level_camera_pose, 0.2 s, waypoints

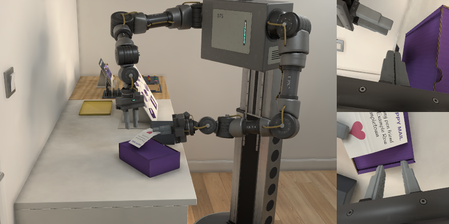R -141 602 1663, 6 99 -13, -78 -3 -62, 29. L -42 617 1641, -99 12 -3, 12 99 6, 0. Base. Camera 745, 0 31 95, 100 -1 0
R465651666506599487422497438029 L489654660401512497512599506000 B500500500

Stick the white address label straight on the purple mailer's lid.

R465650666 L490656661401512496512599506000
